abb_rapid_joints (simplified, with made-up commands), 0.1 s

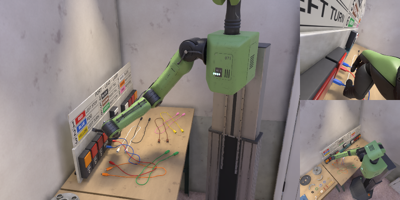R joints 2 38 72 -113 146, 262 -559 97, -11 -30 -95, -90 -37 23, 13, tips 17 27 106, 17 67 108, 6 43 74, -10 40 66. Torso joints 882. Base. Camera 1180 396 877, -74 -55 -39, -58 81 -4
MoveAbsJ [1.7,37.8,72.4,-112.8,145.7], v10, fine, tool0;
g_MoveTo 12.9;
Set_thumb [16.8,27.2,106.0];
Set_index [17.3,66.8,107.7];
Set_middle [6.2,43.5,73.7];
Set_ring [-9.8,40.1,65.7];
Set_torso [881.6];
Set_base [0.0,0.0,0.0];

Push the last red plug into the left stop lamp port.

MoveAbsJ [1.7,37.8,72.3,-112.8,145.7], v10, fine, tool0;
Set_thumb [16.5,27.2,106.2];
Set_index [17.2,66.9,108.2];
Set_middle [6.1,43.5,74.2];
Set_ring [-9.8,40.1,65.8];
Set_base [0.0,0.0,0.2];
